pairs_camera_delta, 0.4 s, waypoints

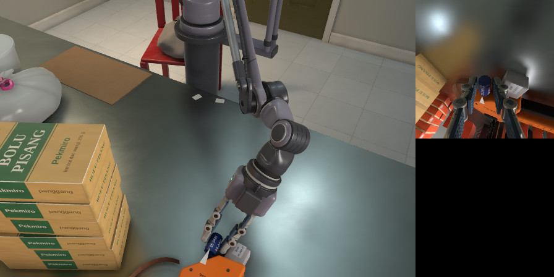R 19 186 605, -48 80 37, 85 52 -4, 27. Camera 600, 0 -71 -70

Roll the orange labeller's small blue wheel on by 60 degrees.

position x=+5 y=-9 z=-4 rotation rx=+0.0 ry=+0.0 rz=-0.1 grip=-1
